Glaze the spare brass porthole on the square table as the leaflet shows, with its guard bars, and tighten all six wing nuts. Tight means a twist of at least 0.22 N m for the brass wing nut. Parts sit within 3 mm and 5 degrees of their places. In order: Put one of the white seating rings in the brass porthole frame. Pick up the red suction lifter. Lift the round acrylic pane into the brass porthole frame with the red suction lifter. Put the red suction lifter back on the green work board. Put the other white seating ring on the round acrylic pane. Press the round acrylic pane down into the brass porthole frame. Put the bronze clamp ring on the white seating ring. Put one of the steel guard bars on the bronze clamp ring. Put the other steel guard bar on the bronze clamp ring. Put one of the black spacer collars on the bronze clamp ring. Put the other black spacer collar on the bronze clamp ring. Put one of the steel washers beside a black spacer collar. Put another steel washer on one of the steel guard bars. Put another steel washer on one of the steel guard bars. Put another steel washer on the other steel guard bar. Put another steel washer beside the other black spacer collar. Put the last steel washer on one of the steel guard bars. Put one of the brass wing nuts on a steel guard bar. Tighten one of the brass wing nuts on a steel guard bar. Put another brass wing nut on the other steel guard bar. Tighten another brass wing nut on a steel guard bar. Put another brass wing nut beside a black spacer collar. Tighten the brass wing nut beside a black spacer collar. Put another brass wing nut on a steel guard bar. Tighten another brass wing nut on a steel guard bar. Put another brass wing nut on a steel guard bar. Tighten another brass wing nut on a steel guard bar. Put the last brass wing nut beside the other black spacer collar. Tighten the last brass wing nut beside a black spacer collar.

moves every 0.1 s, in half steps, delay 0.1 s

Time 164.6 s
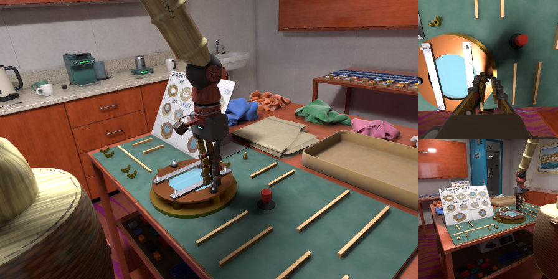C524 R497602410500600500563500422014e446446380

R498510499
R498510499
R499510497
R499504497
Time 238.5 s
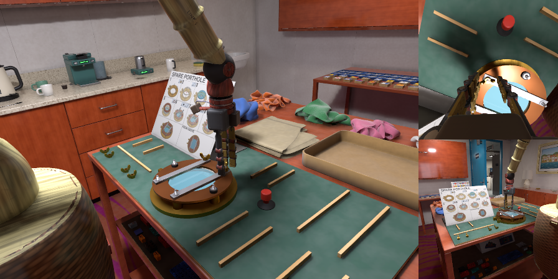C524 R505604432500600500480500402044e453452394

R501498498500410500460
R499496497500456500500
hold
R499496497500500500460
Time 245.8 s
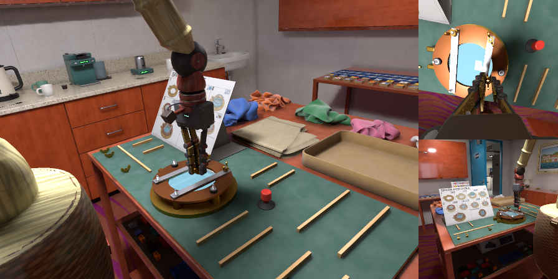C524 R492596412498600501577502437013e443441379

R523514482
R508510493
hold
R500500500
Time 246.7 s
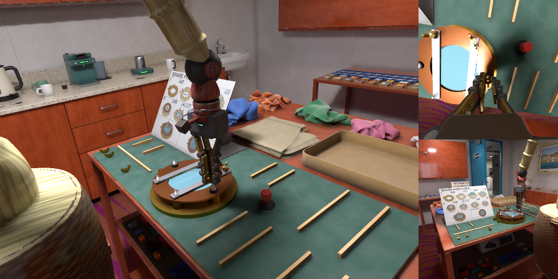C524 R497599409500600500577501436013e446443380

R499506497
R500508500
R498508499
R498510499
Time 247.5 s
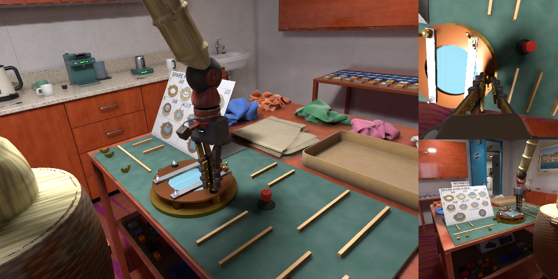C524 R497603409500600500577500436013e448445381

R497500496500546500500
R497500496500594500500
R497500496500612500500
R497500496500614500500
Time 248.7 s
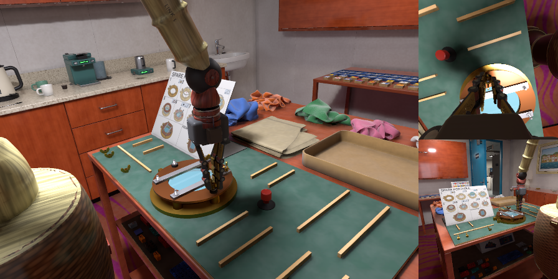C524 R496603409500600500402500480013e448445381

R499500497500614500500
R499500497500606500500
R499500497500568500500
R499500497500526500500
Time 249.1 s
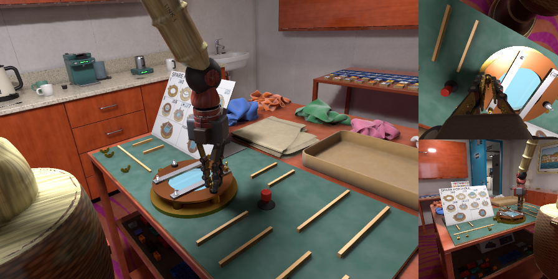C524 R496604409500600500412500548017e448445381

hold
hold
hold
hold
R491492486
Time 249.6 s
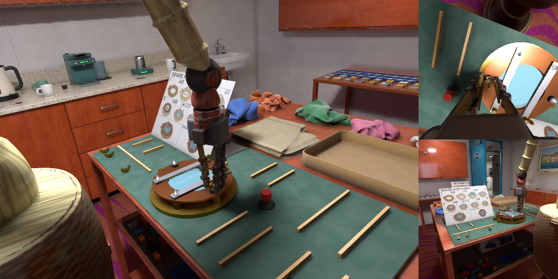C524 R496604409500600500413500550025e448445381

R484488474
R481486468
R482488470500500500475
R487492478
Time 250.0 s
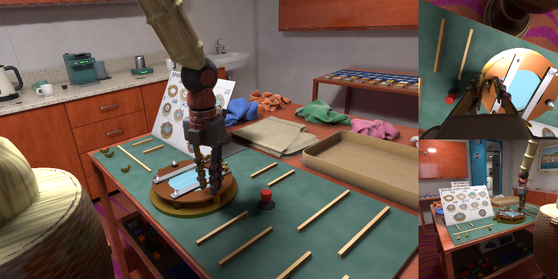C524 R493602404500600500413500550025e445442378

R491496486
R496498494
hold
hold
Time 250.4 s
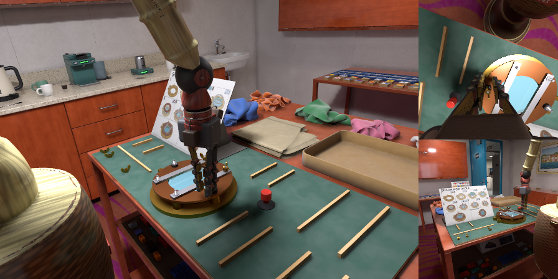C524 R492601402500600500413500550015e445442377

hold
hold
hold
hold
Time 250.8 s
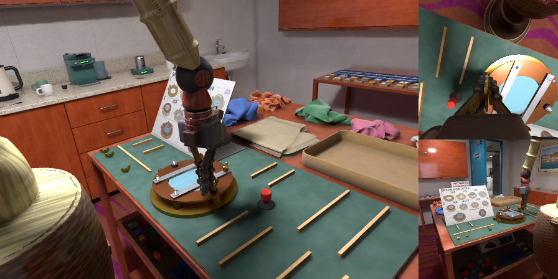C524 R492602402500600500413500550000e445442377

hold
R490496511500482500500
R483496525500462500500
R487496538500454500500
R494498546500456500500
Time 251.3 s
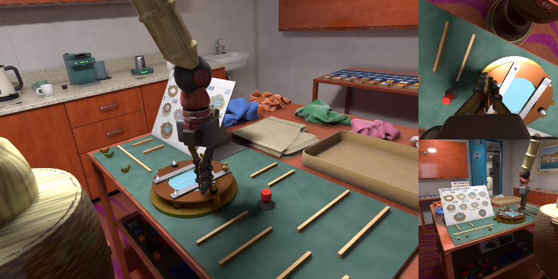C524 R490601405500600500406500534000e444442379

R506498550503456499500
R515498546502454501500
R521498533502454501500
R526496520502456501500
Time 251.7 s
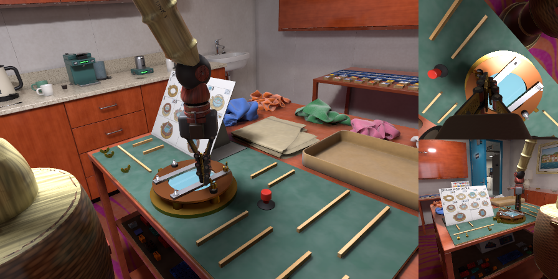C524 R491602415500600499400500505000e445444383

R531496505503456499500
R536496491503456499500
R533496474501456498500
R530498459500456500500
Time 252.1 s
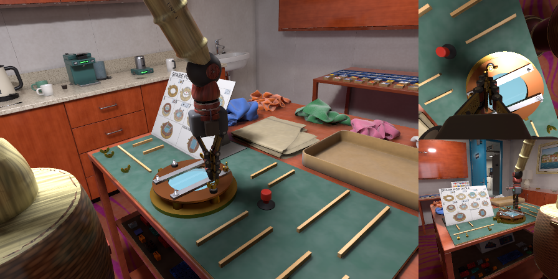C524 R497601417499600500404499472000e448445384

R523498451500456500500
R517498450500456500500
R506496454499456497500
R492498462499456497500
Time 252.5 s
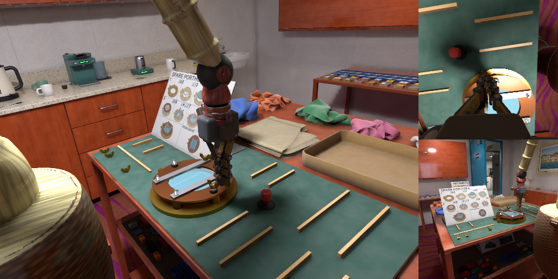C524 R503602407499600500421500439000e451445379

R478498473498456499500
R470496484500456500500
R457498496499456502500
R452498507499456502500
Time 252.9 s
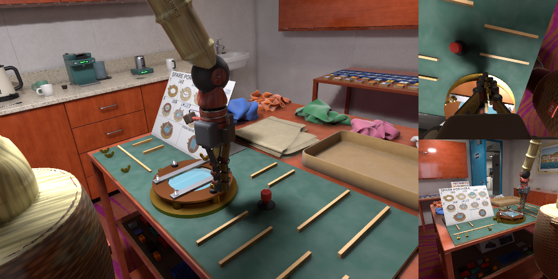C524 R500602402500600500442500419000e449444377

R451498517500456500500
R458498526500456500500
R469498529500456500500
R484498530500456500500
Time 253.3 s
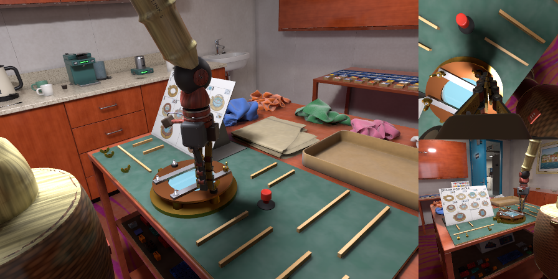C524 R490602405500600500472500404000e444442379

R499498529499456502500
R516498531502456501500
R533498528502456501500
R542496519500456500500
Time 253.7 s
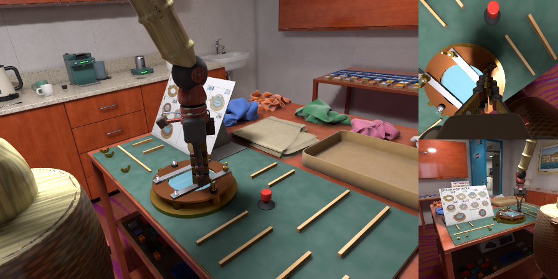C524 R490602413500600500509500400000e445444383

R548496511500456500500
R546498501502456501500
R546496494503456499500
R533498483501456498500
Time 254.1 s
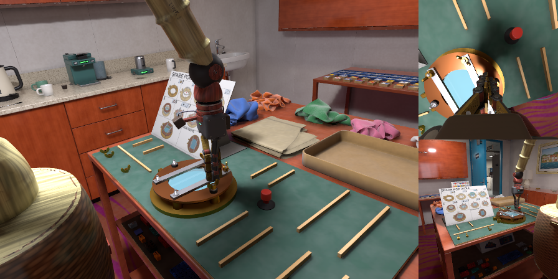C524 R500602415499600500541500409000e450446384

R520496474501456498500
R504498466500456500500
R491498457498456499500
R479498453498454499500
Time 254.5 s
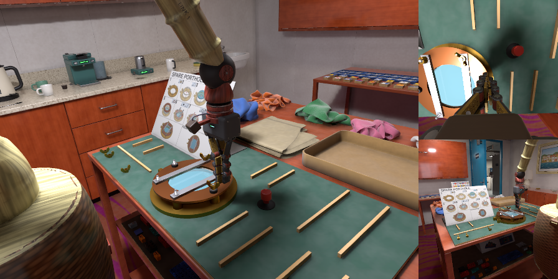C524 R504602410500600500569500427000e451446381

R468498457500456500500
R465496464500456500500
R464496477500456500500
R464498491500456500500
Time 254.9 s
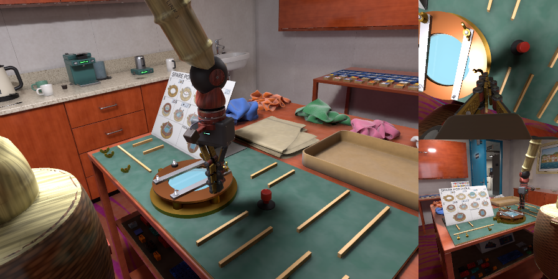C524 R498602401500600500589500454000e447443377

R467500508498456499500
R469500520497456501500
R479498536499456502500
R488496546502456501500
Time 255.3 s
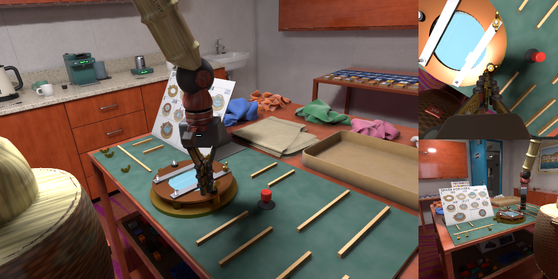C524 R491602404500600499599499486000e445443379

R497496550502456501500
R503498547500456500536
R513498540500456500500
R518498530502458501500
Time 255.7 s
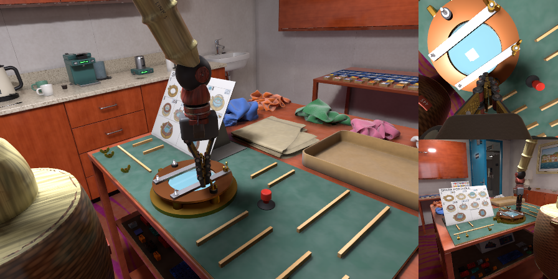C524 R491602414500600499598500519000e445444384

R514496516502474501500
hold
hold
hold
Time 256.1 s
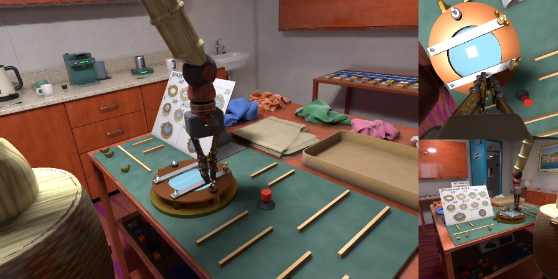C524 R494602418500600499594500534018e446445385

hold
hold
R501498498
hold
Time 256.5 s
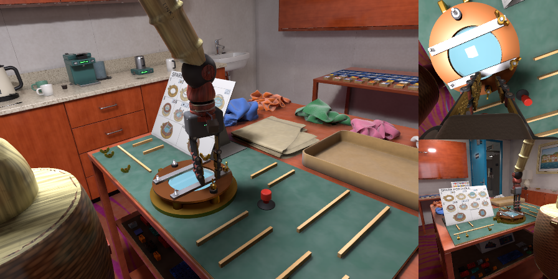C524 R494602418500600500594500534036e446445385

hold
R502500483501510498500
R507502468501522498500
R510504463500526500500
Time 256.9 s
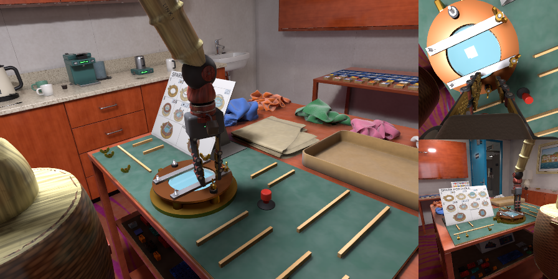C524 R495603415501600500596499527036e447445384

R509506464500526500464
R507506474500522500500
R503502486500520500500
R500498496500532500500
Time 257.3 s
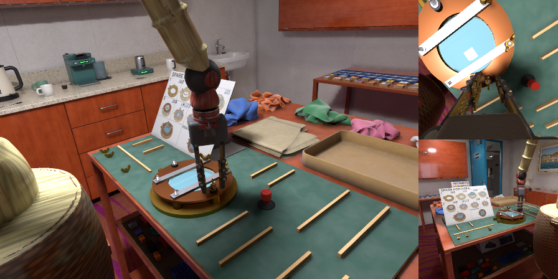C524 R496604409500600500600500510036e449445382

R499498497500550500500
R499498497500576500500
R499498497500596500500
R498496499500606500500
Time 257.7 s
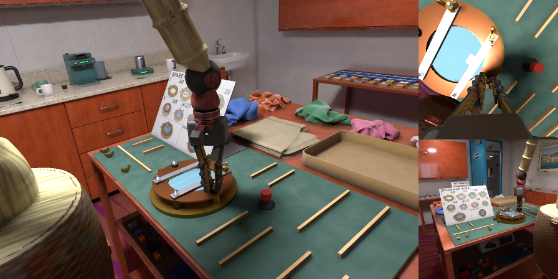C524 R496604409500600500590500457014e449446382

R499496497500610500500
R499496497500610500500
R499496497500608500500
R499496497501608498500
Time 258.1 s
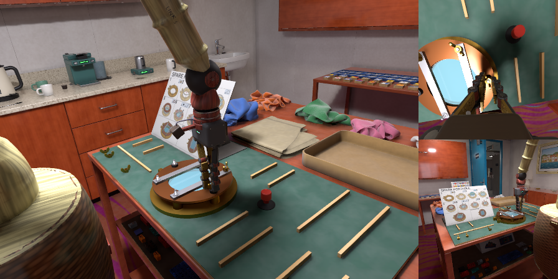C524 R496604409500600499531499405014e449446382

R499496497501610498500
R499496497502610501500
R500496496502610501500
R500496496501610498500
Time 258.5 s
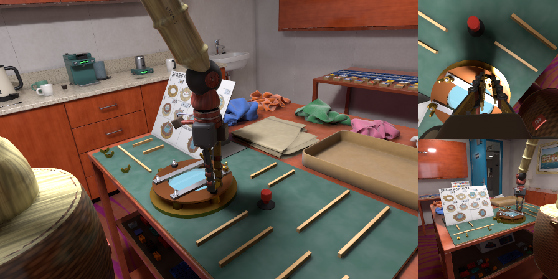C524 R496604409499600500452500412014e449446382

R500496496501610498500
R500496496500610500500
R500496496500610500500
R500496496500610500500
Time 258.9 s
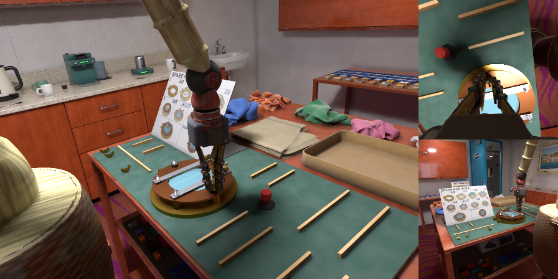C524 R496605410499600500403500475014e449446382

R498496495500604500500
R498496495500566500500
R498496495501526498500
hold
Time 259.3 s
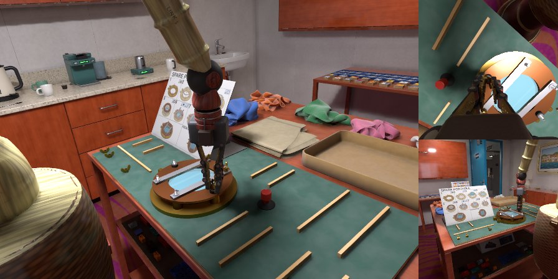C524 R496604410499600500403499522014e449446382

hold
R498496495498550499500
R498496495498590499500
R496496494498570499500
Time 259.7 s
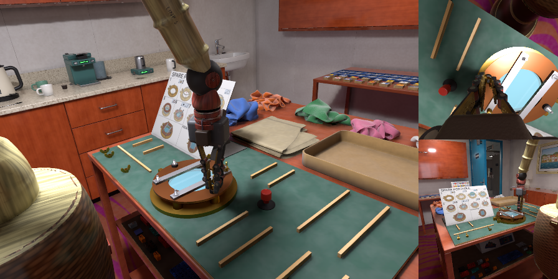C524 R497604410499600500415499552017e449446381

R496496495
hold
hold
R495496497500506500513
hold
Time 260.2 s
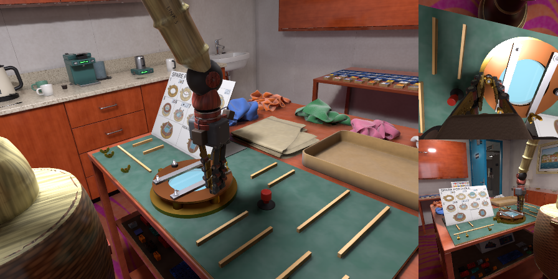C524 R497604409500600500421500561019e449446381

hold
hold
hold
R496496498
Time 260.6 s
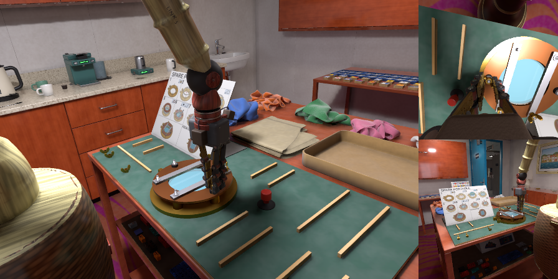C524 R496604409500600500422499562024e449445381

hold
hold
hold
hold
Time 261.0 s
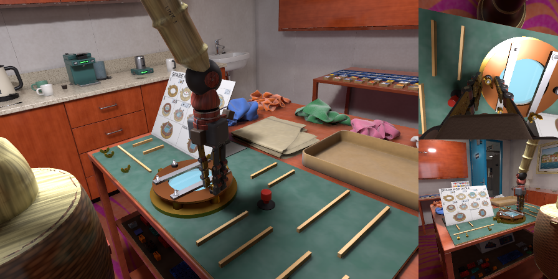C524 R496604409500600500422500563032e449446381

R499490497
R498480499500498500500
R496468500500496500500
R489462503500490500496
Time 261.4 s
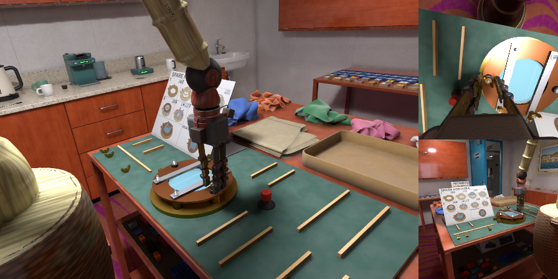C524 R496602409500600500422500562032e447443380

R477456515500474500500
R462456526500458500500
R442466538500440500500
R428476548500422500500
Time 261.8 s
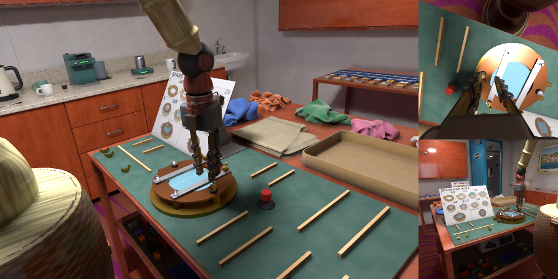C524 R492594412500600500412500547032e440439379

R420486556499410502500
R414492559501406503500
R411498560501402503500
R411500560501402503500
